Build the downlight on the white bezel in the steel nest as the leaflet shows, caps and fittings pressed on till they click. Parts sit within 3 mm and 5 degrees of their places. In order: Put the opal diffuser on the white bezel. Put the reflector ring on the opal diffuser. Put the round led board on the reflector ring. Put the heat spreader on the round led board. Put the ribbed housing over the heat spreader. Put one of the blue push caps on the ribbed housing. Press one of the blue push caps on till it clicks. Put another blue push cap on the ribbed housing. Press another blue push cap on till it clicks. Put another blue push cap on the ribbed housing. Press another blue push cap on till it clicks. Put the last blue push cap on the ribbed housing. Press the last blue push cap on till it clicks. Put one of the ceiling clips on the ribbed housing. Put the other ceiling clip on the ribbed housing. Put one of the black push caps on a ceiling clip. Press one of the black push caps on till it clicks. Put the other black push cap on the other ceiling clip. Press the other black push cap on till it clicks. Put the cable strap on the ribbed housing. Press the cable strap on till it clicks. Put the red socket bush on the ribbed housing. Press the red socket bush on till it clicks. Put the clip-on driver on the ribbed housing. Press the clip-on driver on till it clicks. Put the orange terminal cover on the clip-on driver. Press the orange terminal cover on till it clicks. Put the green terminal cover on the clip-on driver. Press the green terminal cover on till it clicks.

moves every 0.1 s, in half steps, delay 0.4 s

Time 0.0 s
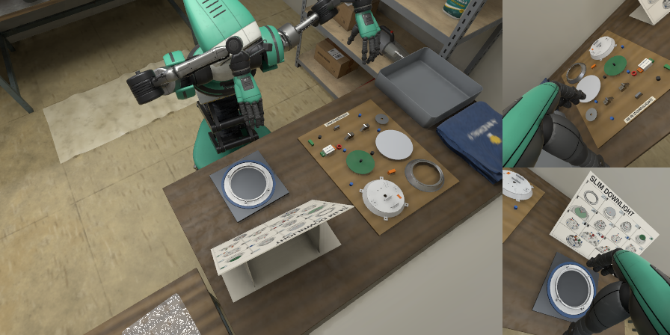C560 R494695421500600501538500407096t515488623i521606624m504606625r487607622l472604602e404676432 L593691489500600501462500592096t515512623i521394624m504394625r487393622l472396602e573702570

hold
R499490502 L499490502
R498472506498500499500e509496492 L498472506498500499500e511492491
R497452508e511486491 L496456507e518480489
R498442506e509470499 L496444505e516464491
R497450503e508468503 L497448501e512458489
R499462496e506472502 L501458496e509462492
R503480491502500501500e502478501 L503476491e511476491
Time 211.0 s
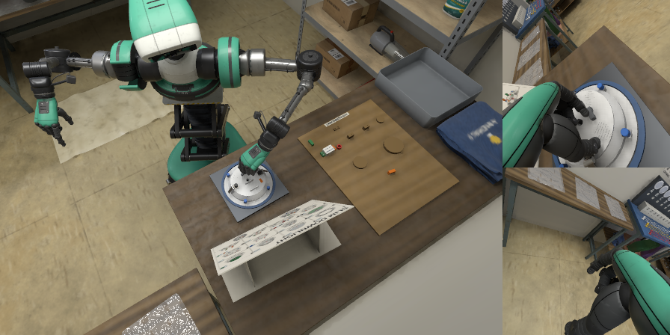C560 R325710412500600500502500400055t515499625i515594625m506543574r490540566l478539560e292705502 L491743394500600499584500554021t514478625i515427626m506456574r490460566l479461560e547701482

L602498537503476499500
L602496535501476498500
L602498535501476498500
L602498535500476500500
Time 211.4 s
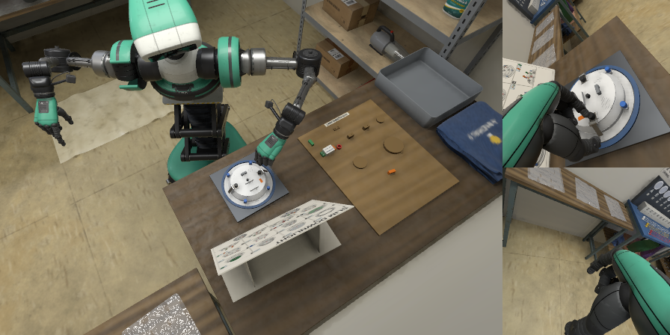C560 R325710413500600500502500400055t515499625i515594625m506543574r490540566l478539560e292705502 L509738400500600499575500566019t515477625i515429626m506456574r490460566l479461560e548709496

L602498535500476500500e490518535
L602498535503476499500e492510531
L602498535503476499500
L602496535501476498500
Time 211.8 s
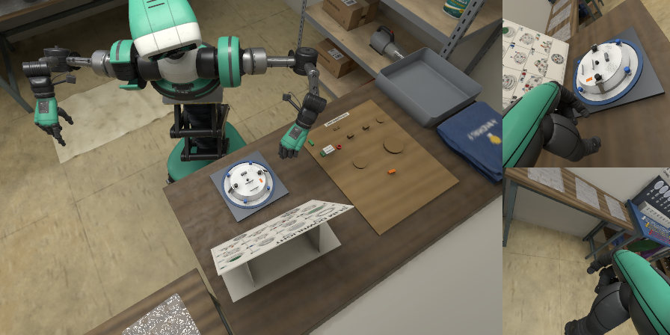C560 R325710413500600500502500400055t515499625i515594625m506543574r490540566l478539560e292705502 L530738408501600500562500578019t515477625i515429626m506456574r490460566l479461560e546716505

L602496535501476498500
L602498537501474498500
L600506536501474498500e497502509
L597518533501476498500e497500508
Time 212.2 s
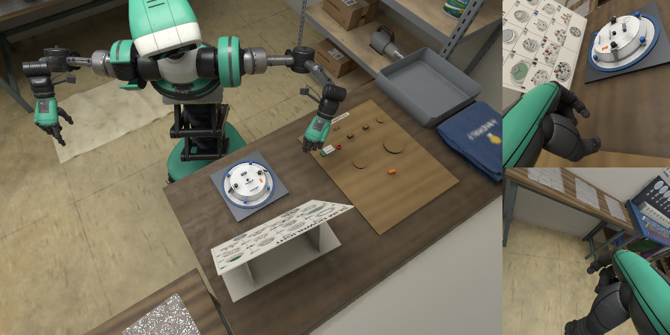C560 R325710413500600500502500400055t515499625i515594625m506543574r490540566l478539560e292705502 L551737415500600500548500588019t515477625i515429626m506456574r490460566l479461560e544718510

L578538526501476498500e496502511
L555552519500476500500e492510516
L528556510500480500500e491510520
L509548503501486498500e492510516
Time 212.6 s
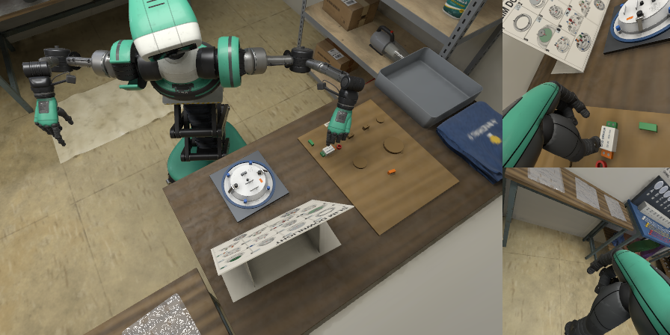C560 R325710413500600500502500400055t515499625i515594625m506543574r490540566l478539560e292705502 L572738423501600500531500595019t515477625i515429626m506456574r490460566l479461560e544719512

L500530500501492498500
L498514499
hold
L500502500
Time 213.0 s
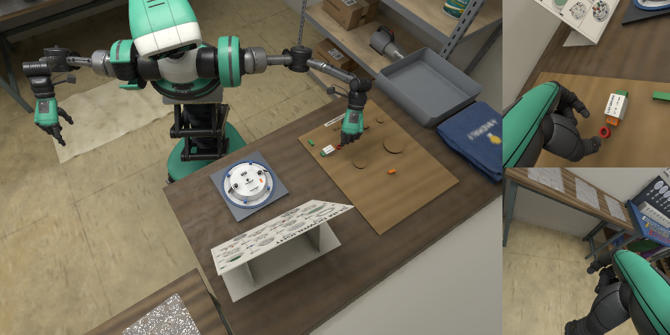C560 R325710413500600500502500400055t515499625i515594625m506543574r490540566l478539560e292705502 L582748426501600500517499599019t515477625i515429626m506456574r490460566l479461560e542721515

hold
hold
L498506499
L496516501
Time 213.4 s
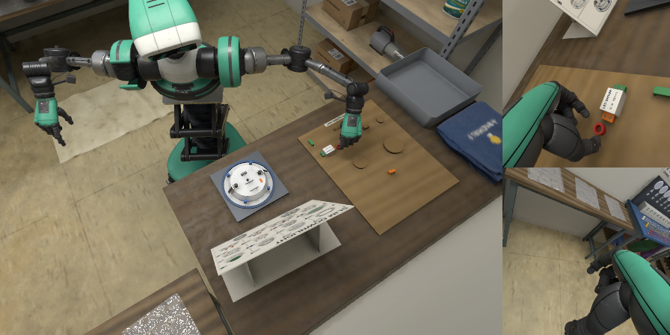C560 R325710413500600500502500400055t515499625i515594625m506543574r490540566l478539560e292705502 L582751426501600501514499599019t515477625i515429626m506456574r490460566l479461560e542721516

L497522501
L498522499
L500520500
L500514500
L500506500
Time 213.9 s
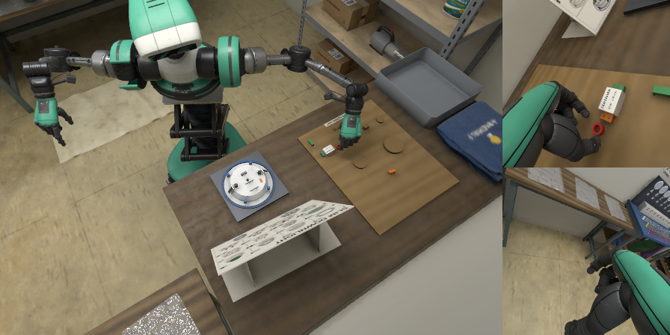C560 R325710413500600500502500400055t515499625i515594625m506543574r490540566l478539560e292705502 L582753426501600501514499599019t515477625i515429626m506456574r490460566l479461560e541722516

hold
hold
Lt500496500i500505500
Lt500494500i500507500
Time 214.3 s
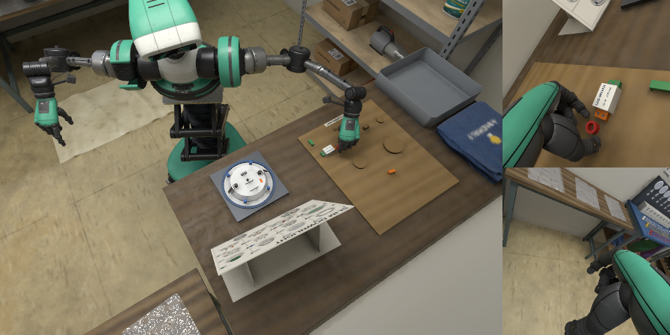C560 R325710413500600500502500400055t515499625i515594625m506543574r490540566l478539560e292705502 L582757426501600501514499599019t515477625i515429626m506456574r490460566l479461560e541723517

Lt500493500i501507500
Lt500494499i501507499
Lt500494500i501507500
Lt499495500i500506500
Lt500497499i500504499
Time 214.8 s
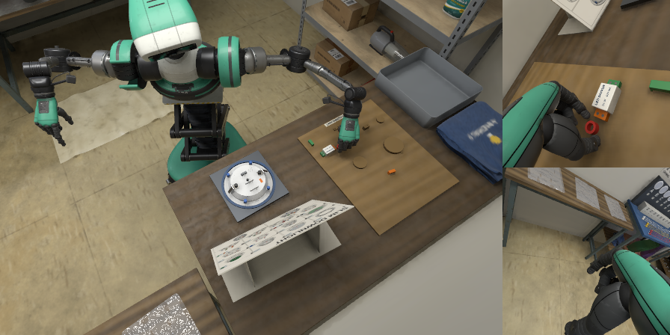C560 R325710413500600500502500400055t515499625i515594625m506543574r490540566l478539560e292705502 L582757426501600501514499599013t515473625i515434626m506456574r490460566l479461560e541723517

Lt501493497i501507497m500500497r500500498l500500498
Lr500500497
Lt501489497i501509497m500500497l501500497
Li501509498m500500497r500500497
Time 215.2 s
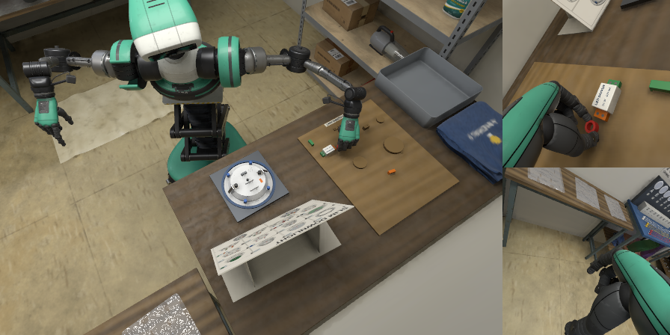C560 R325710413500600500502500400055t515499625i515594625m506543574r490540566l478539560e292705502 L582757426501600501514499599007t515469625i515438627m506456574r490460566l479461560e541723517

Lt500490498m500500497r500500497l501499498
Lm500500497l500500498
L500498500m500500497r500500497l500500498
L500486500m500500497r500499497l500500498
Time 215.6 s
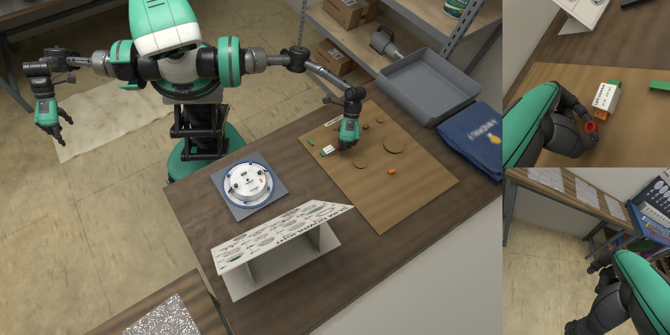C560 R325710413500600500502500400055t515499625i515594625m506543574r490540566l478539560e292705502 L582757426501600501514499599006t515468624i515439625m506456571r490460563l479461557e541723517

L500468500
L492448497500506500500m500500497l500499498
L482436492500512500500
L455436478500518500500t501491498r500499499l500499499
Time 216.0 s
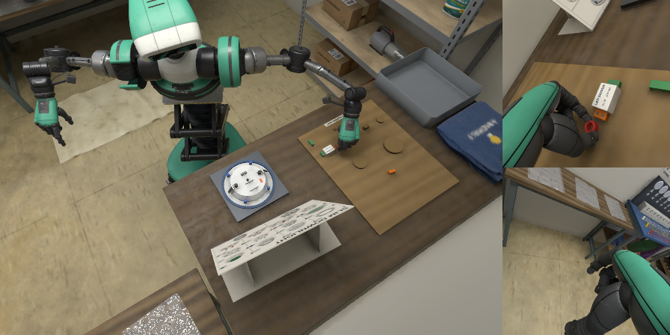C560 R325710413500600500502500400055t515499625i515594625m506543574r490540566l478539560e292705502 L582757426501600501514499599006t515468625i515439626m506456568r490460560l479461554e541723517

L429444467500522500500e510482484
L408462460500524500500
L400480458501524503500
L397492456501524503500
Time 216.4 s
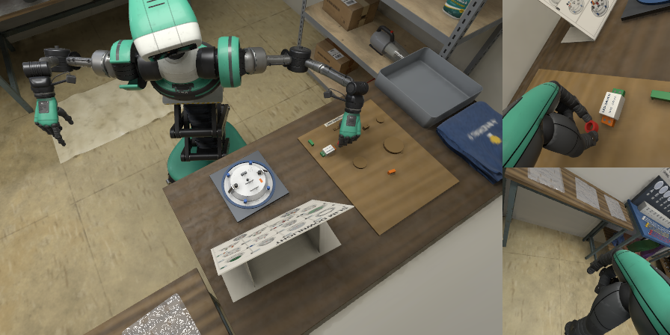C560 R325710413500600500502500400055t515499625i515594625m506543574r490540566l478539560e292705502 L579746425501600500519499598006t515468625i515439626m506456565r490459558l478460552e543721514

L397496454499524502500
L397496454497524501500e510480478
L397496456499524502500
L397496456499526502500
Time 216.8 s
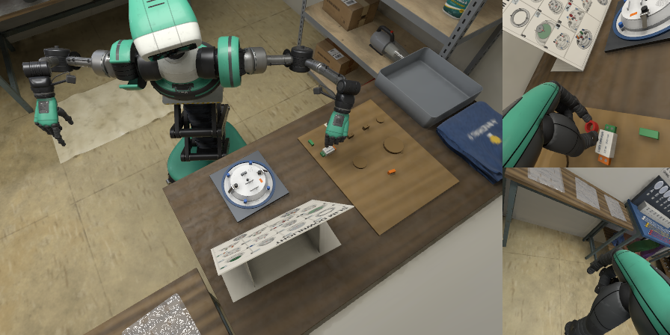C560 R325710413500600500502500400055t515499625i515594625m506543574r490540566l478539560e292705502 L560739416501600501536499593006t515468625i515439626m506456564r490458557l478459552e544719510

L397494454499526502500
L399496455499524502500
L398496457500524500500
L397494456500524500500
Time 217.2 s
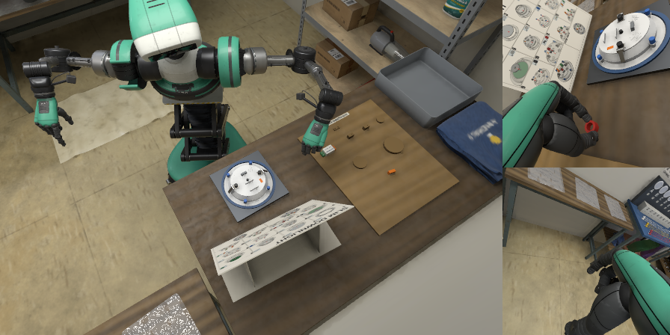C560 R325710413500600500502500400055t515499625i515594625m506543574r490540566l478539560e292705502 L539739407501600501551499586006t515468625i515439626m506456564r490458557l478459552e546714504

L397494454497524501500
L399496455497524501500
L401500456499524502500
L410508459499524502500
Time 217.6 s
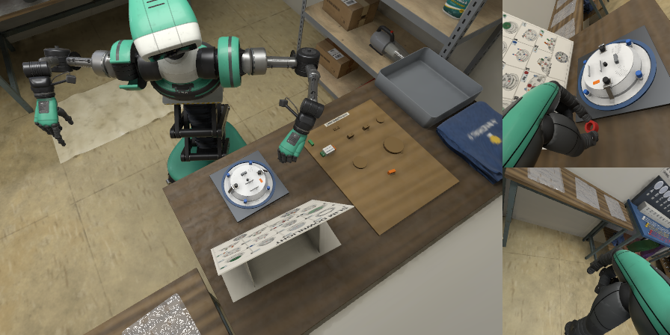C560 R325710413500600500502500400055t515499625i515594625m506543574r490540566l478539560e292705502 L518738398501600501566499575006t515468625i515439626m506456564r490458557l478459552e548707492

L424516463497522501500e486470436
L450526474497518501500e490486454
L473532487499514502500e495498473
L491524495
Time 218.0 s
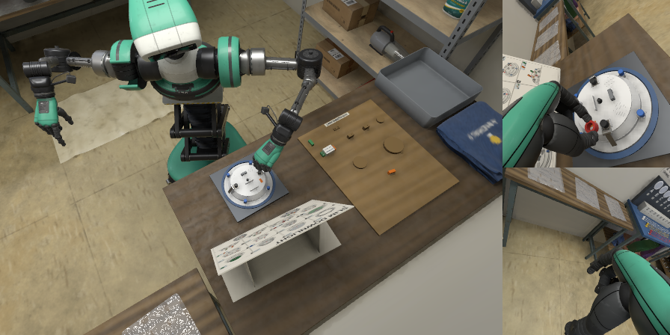C560 R325710413500600500502500400055t515499625i515594625m506543574r490540566l478539560e292705502 L496738388500600501578499562006t515468625i515439626m506456564r490458557l478459552e546697477

L498516499
hold
hold
hold
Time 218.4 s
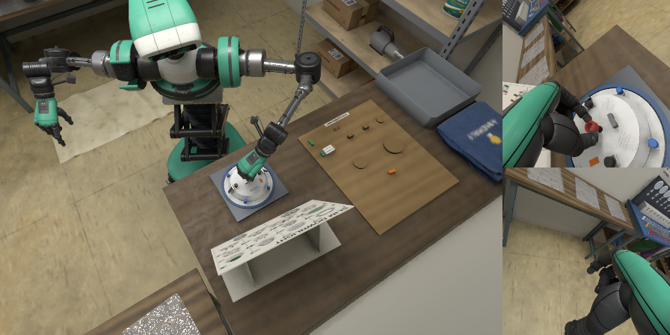C560 R325710413500600500502500400055t515499625i515594625m506543574r490540566l478539560e292705502 L487743384500600500585500552006t515468625i515439626m506456564r490458557l478459552e544695470

L502500501
L503504499501500503500
L503508499501500504500
L501508498
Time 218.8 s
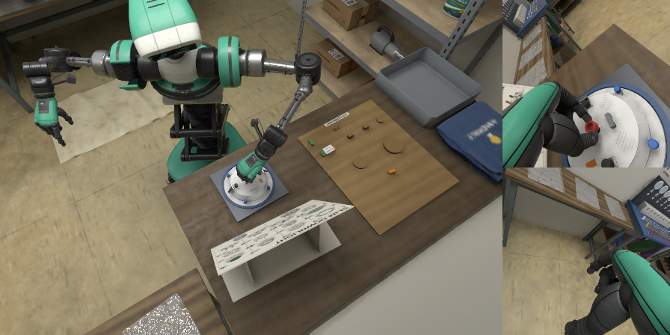C560 R325710413500600500502500400055t515499625i515594625m506543574r490540566l478539560e292705502 L487744384500600500585500552006t515468625i515439626m506456564r490458557l478459552e544695470

L500506500
L499504502
L499504502
L500504500
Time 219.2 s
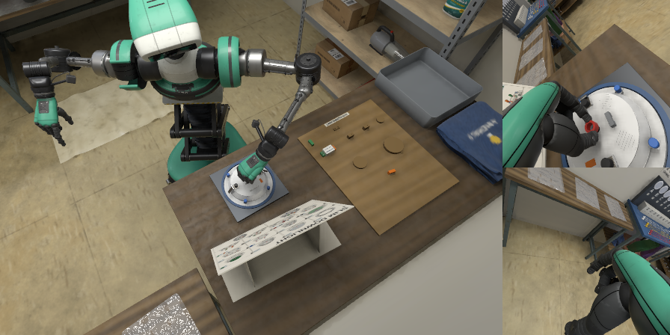C560 R325710413500600500502500400055t515499625i515594625m506543574r490540566l478539560e292705502 L487746384498600500585502552006t515468625i515439626m506456564r490458557l478459552e544696470

L500504500
L500504500
L500504500
L500504500
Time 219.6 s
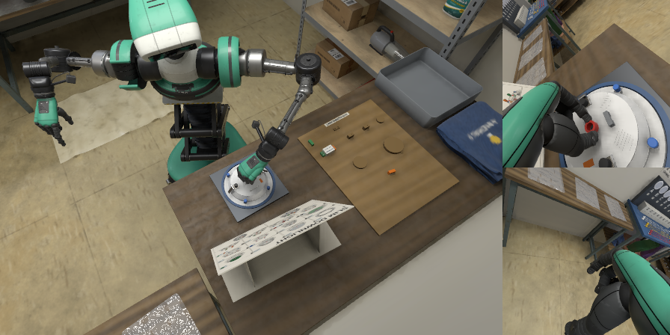C560 R325710413500600500502500400055t515499625i515594625m506543574r490540566l478539560e292705502 L487747384498600500585502552006t515468625i515439626m506456564r490458557l478459552e544696470

hold
hold
hold
L500498500t501493498i501507498
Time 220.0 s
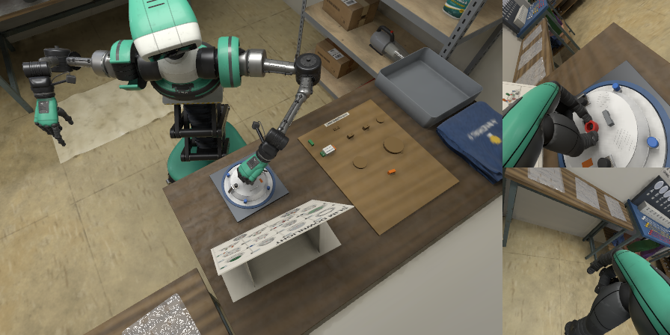C560 R325710413500600500502500400055t515499625i515594625m506543574r490540566l478539560e292705502 L487748384498600500585502552006t515468625i515439626m506456564r490458557l478459552e544696470

Lt500498499i500502499
Lt500501500i500499500
Lt500501500i500499500
Lt500502500i500498500
Lt500502500i500498500
Lt500505500i499494500m500500502r500500501l500500501
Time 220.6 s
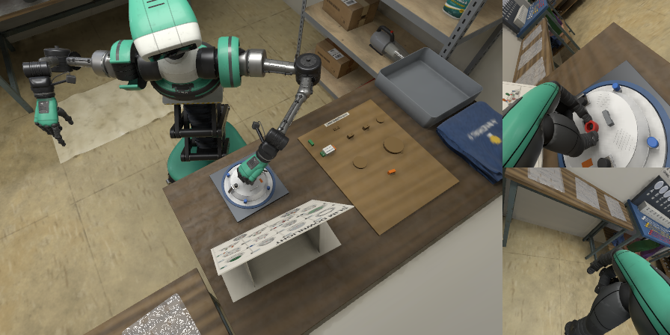C560 R325710413500600500502500400055t515499625i515594625m506543574r490540566l478539560e292705502 L487748384498600500585502552007t515469625i515438626m506456564r490458557l478459552e544696470

Lt500506500i499493500r500500502
Lt500504500i500495500m500501507r500502506l501503503
Ll501502505
Lm500499504r500500504
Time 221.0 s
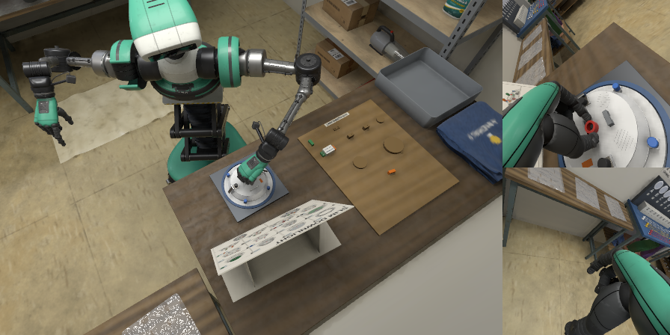C560 R325710413500600500502500400055t515499625i515594625m506543574r490540566l478539560e292705502 L487748384498600500585502552010t515471625i515436626m506456564r490458557l478459552e544696470

Li500501499m500500502r500500502
Lm500500502r500500502l500500502
L500492500m500500502
L499484502m500500502r500500502
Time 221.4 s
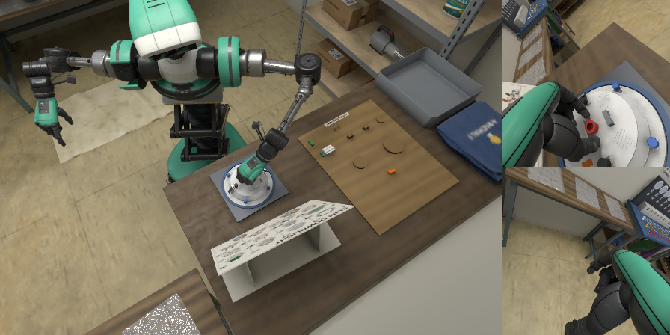C560 R325710413500600500502500400055t515499625i515594625m506543574r490540566l478539560e292705502 L487748384498600500585502552018t515476625i515430626m507457571r490460563l479461556e544696470

L499480502499500497500r500500501
L499484502498500493500
L503490499
hold
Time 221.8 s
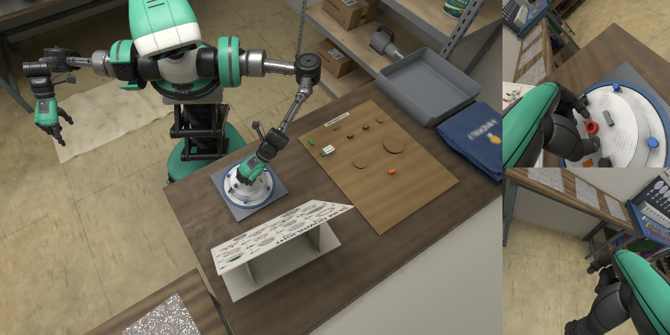C560 R325710413500600500502500400055t515499625i515594625m506543574r490540566l478539560e292705502 L487746384498600500585502552018t515476625i515431625m507456573r490460565l478461559e544696470

L503498499
hold
Lt501493499i500504500
hold
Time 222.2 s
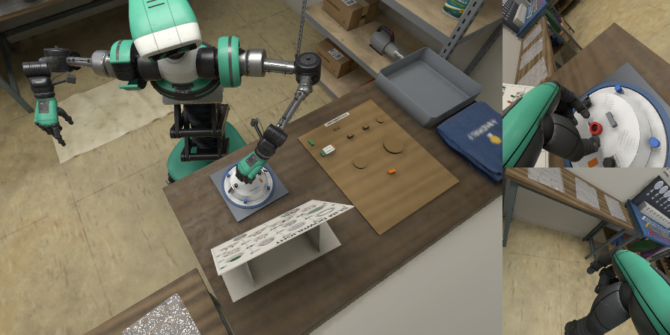C560 R325710413500600500502500400055t515499625i515594625m506543574r490540566l478539560e292705502 L487744384501600500585500552017t515476625i515431625m507457574r490460566l478461559e544695470

Lt500494500
Lt500496500i500504500
Li500504500
Lt500496500i500504500
Lt500496500i500504500
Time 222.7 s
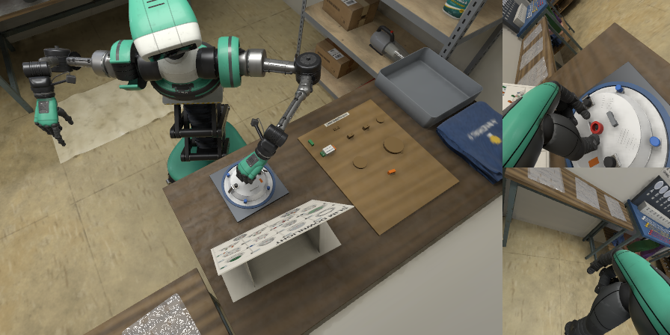C560 R325710413500600500502500400055t515499625i515594625m506543574r490540566l478539560e292705502 L487744384501600500585500552010t515470624i515434625m507457574r490460566l478461559e544695470

Li500504500
Lt500496500i501504500
Lt500499500
Lt500496499i501504499m500500499r500500499
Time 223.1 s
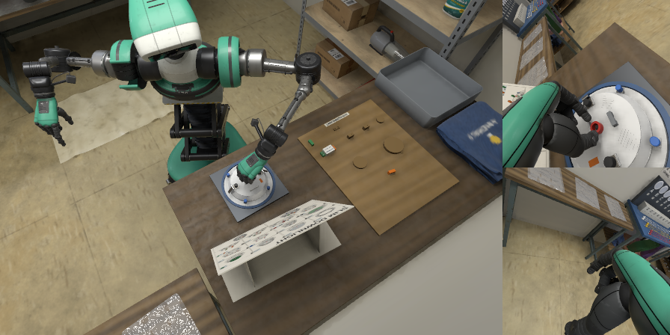C560 R325710413500600500502500400055t515499625i515594625m506543574r490540566l478539560e292705502 L487744384501600500585500552005t515467624i515438625m507457574r490460566l478461559e544695470

Lt500499500i500501500m500500501r500500501
Lt500498499i500502499m499500500r499500500
Lt500495498i500505498m500500498r500500498l501499498
Lt500501500i500500501m499500500r500500499l500500501
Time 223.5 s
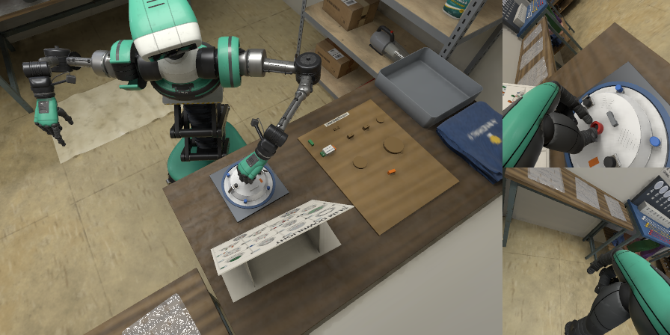C560 R325710413500600500502500400055t515499625i515594625m506543574r490540566l478539560e292705502 L487744384501600500585500552000t516462624i517443625m507457573r490460566l478461559e544695470

Lt499500500i500499500l500500501
Lt500497499i500503499m500500499r500500499l500500499
Lt500495499m501500497r500500497
L502502501l501499497
L502506501t500499500i500499500m500500497r500500497l501499497
L500512500m500500497r500499497
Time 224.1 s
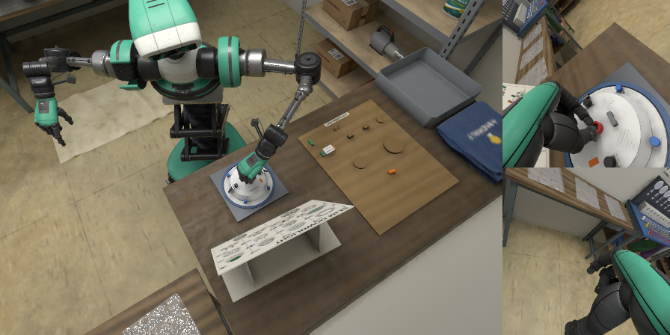C560 R325710413500600500502500400055t515499625i515594625m506543574r490540566l478539560e292705502 L487744384501600500585500552000t515460623i517446624m506457574r490460565l478461559e544695470

L500516500m500500497r500499498l500499498
L500520500t500498499i500502499m500500498
L502524501t500496499i500503500m500499498r500499499
L502526501i500503500m500499498r500499498l500500499
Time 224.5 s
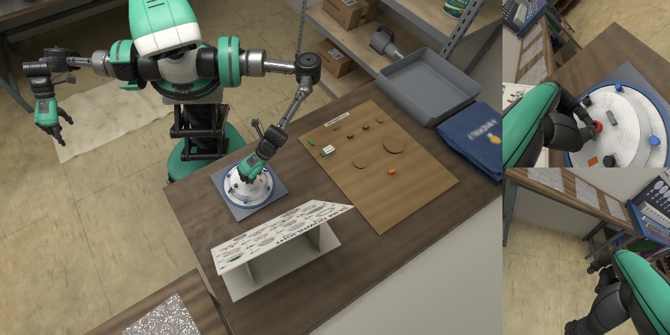C560 R325710413500600500502500400055t515499625i515594625m506543574r490540566l478539560e292705502 L488745384501600500585500552000t515459623i516446624m506456569r490460561l479460555e544695470

Lt501496499m500499498l500500498
Lm500500498
Lr500499499
hold
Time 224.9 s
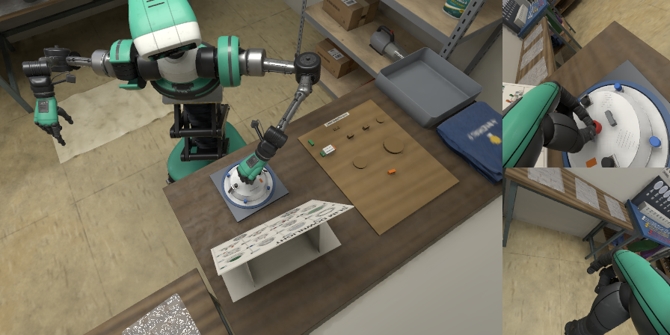C560 R325710413500600500502500400055t515499625i515594625m506543574r490540566l478539560e292705502 L487746383500600498585501552000t515460624i517448624m507456567r490458559l478459554e544695470

L506518502
L505504504
L516486508503496499500
L533468515503486499500
L556458528500470500500t500499499i500500499r499501500
L581466540500456500500t500509501i499491501m500500502r499501502l500500502
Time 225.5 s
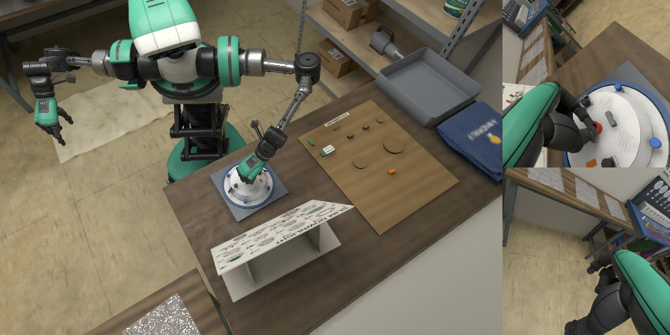C560 R325710413500600500502500400055t515499625i515594625m506543574r490540566l478539560e292705502 L487746383500600499585501552000t515460624i517448624m507455565r490457558l478459552e544695470

L602480548500448500500t500520501i499481501m500501507r500503504l500501503
L612492551500446500500t500522501i499478501m500501505r500502507l501502506
L617496553500446500500l501501505e498558592
L619496553501446498500m500500502r500500504
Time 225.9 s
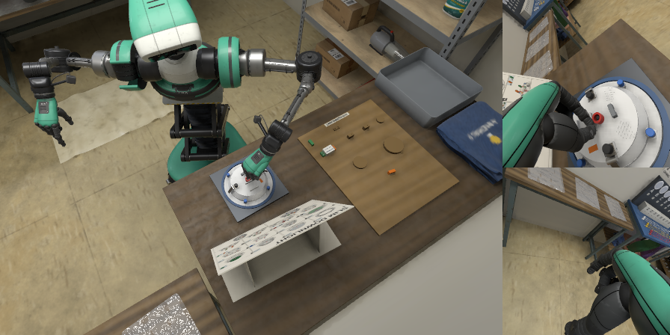C560 R325710413500600500502500400055t515499625i515594625m506543574r490540566l478539560e292705502 L496740387501600499577500564000t515459623i517447624m507455565r490458558l478459552e547700481

L619496553503446499500t500503500m500500504l500500502
L619496553503446499500
L620496551501444498500
L622496552501444498500e482526547
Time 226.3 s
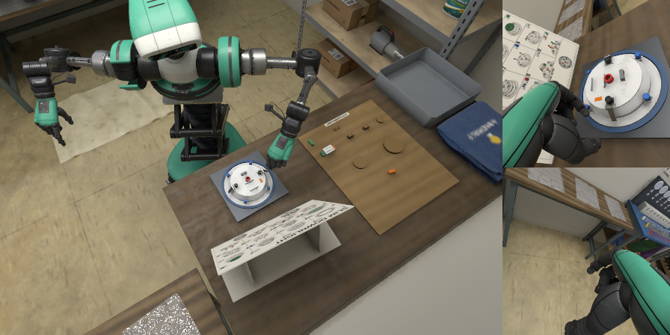C560 R325710413500600500502500400055t515499625i515594625m506543574r490540566l478539560e292705502 L519738398500600499547501588025t515481624i515425625m507457570r490460565l479461558e547712500

L619500553501446498500e483514543
L617506553503446499500
L605520546503444499500
L581538536501444498500
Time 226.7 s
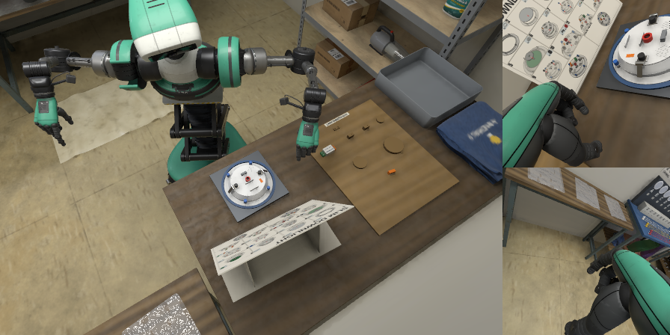C560 R325710413500600500502500400055t515499625i515594625m506543574r490540566l478539560e292705502 L543737409501600499509501600028t515483624i515424625m507457574r490460566l478461560e543720512

L552550522501452498500
L524552510501462498500
L508542503501476498500
L500524500500488500500
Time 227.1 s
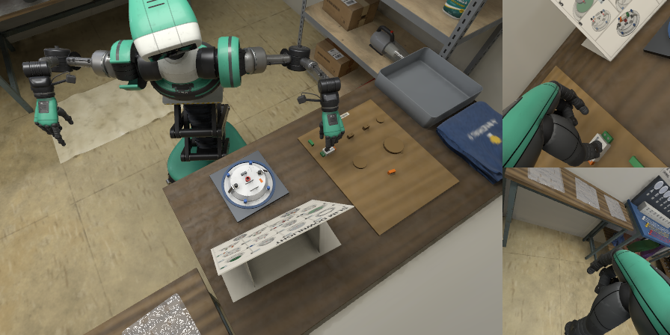C560 R325710413500600500502500400055t515499625i515594625m506543574r490540566l478539560e292705502 L566740419501600500470500596028t515483624i515424625m507457574r490460566l478461560e540723519

L500510500
L500502500
hold
hold
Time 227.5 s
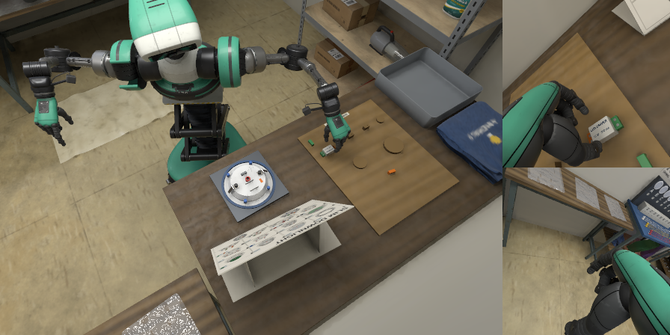C560 R325710413500600500502500400055t515499625i515594625m506543574r490540566l478539560e292705502 L571749421501600500449500586028t515483624i515424625m507457574r490460566l478461560e539724521

hold
L498506499
L496514499
L496520501
L496522501e498496506
L498518499
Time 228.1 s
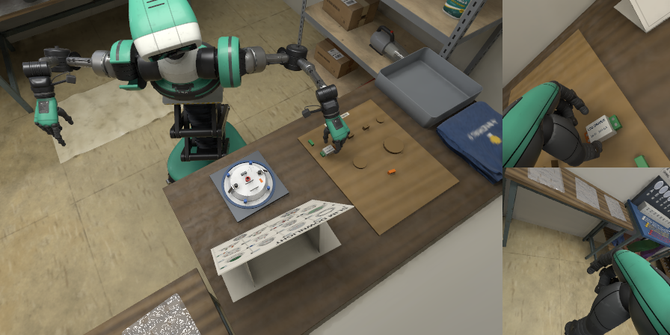C560 R325710413500600500502500400055t515499625i515594625m506543574r490540566l478539560e292705502 L571750421501600500448500586028t515483624i515424625m507457574r490460566l478461560e539724521

L500512500
hold
hold
hold
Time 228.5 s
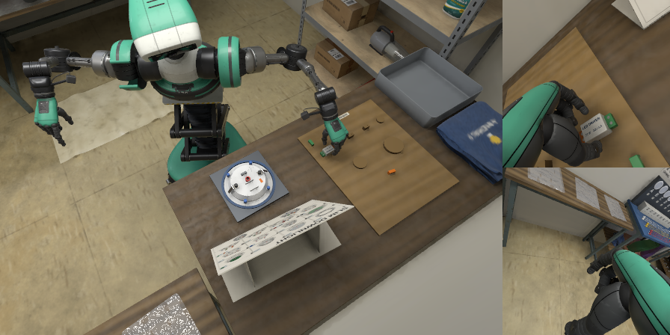C560 R325710413500600500502500400055t515499625i515594625m506543574r490540566l478539560e292705502 L570754421501600501448500586028t515483624i515424625m507457574r490460566l478461560e538724523

Lt500494500i500504500
hold
Li500504500
Lt500496500i500504500
Lt500496500
